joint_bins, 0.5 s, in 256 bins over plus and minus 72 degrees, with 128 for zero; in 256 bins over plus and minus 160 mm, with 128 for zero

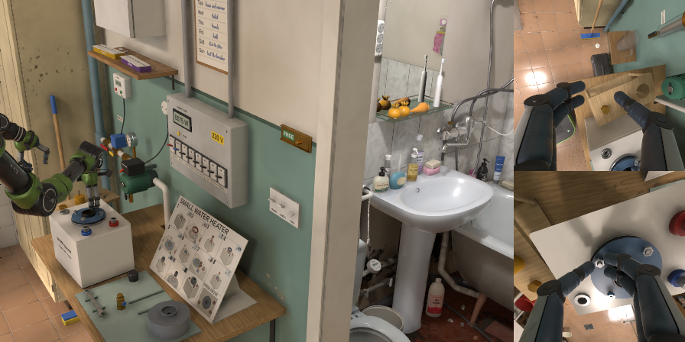R joints -30 29 69 25 -68 137, 590 125 238, 0 -2 -100, -35 -94 2, 13, tips 0 -16 146, 12 14 147, -12 13 147. L joints 33 6 111 37 -75 121, 550 440 322, 31 14 -94, 87 -44 22, 42, tips 0 30 146, 12 -28 146, -12 -29 147. Torso joints 841. Base. Camera -407 -1610 1207, 68 62 -40, 67 -74 1

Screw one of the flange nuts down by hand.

130 155 79 137 84 35 5 128 132 128 128 124 128 128 124 128 128 128 128 128 128 128 85 128 128 128 128 128 128 128 128 128 128 128 128 128
